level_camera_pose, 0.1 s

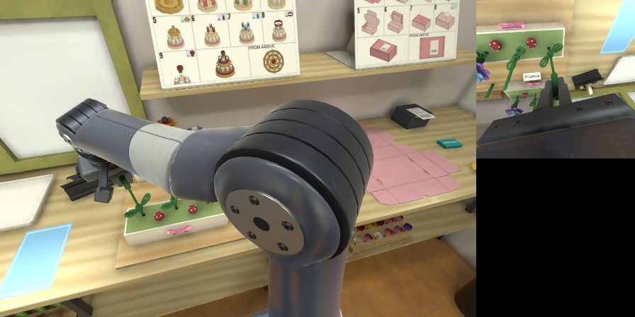R -277 403 380, -20 92 35, -87 0 -49, 13. Base. Head -14 41. Camera 634, 0 66 75, 100 0 0
R431601345480592535413500451013 B500500500 E500500

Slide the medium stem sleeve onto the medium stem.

R431604345480592535413500451000
